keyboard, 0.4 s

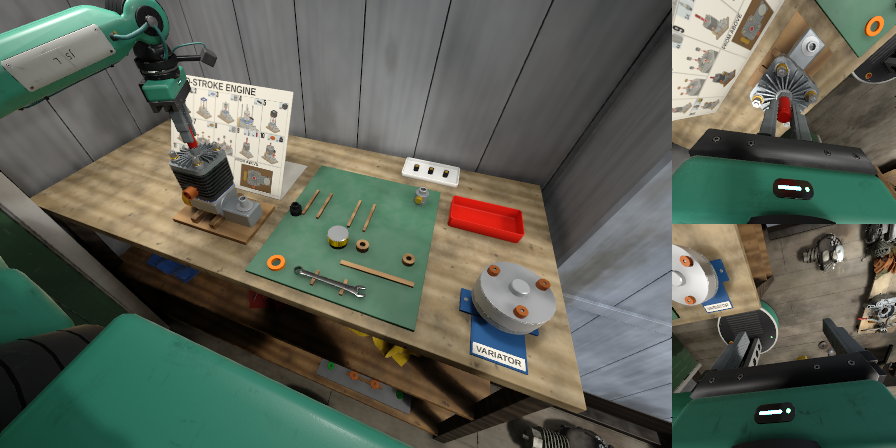R 520 293 82, 0 100 0, 93 0 -37, 110. L -329 299 561, 0 100 0, 15 0 -99, 18. Base. Head 22 46. Camera 547, 0 73 69, 100 0 0

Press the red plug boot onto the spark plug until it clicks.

L> f7 x18
